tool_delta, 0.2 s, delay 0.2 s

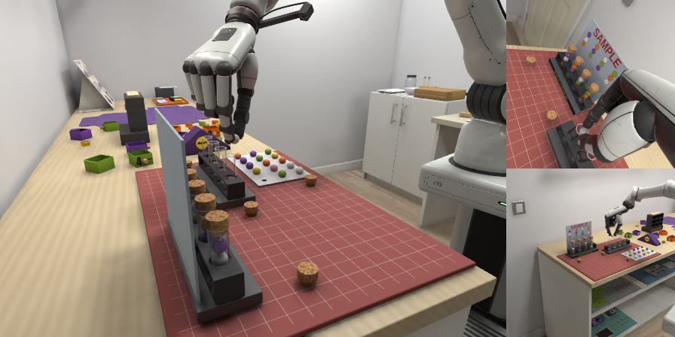R -40 133 562, 0 100 -1, -49 -1 -87, 3, tips 21 47 177, 23 80 179, 9 64 89, -14 60 80, -31 59 73. Camera 277, -1 35 94, 100 2 0

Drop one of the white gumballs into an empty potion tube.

R498516520499499500497t501510497i501489496m500500500r500500500l501500500
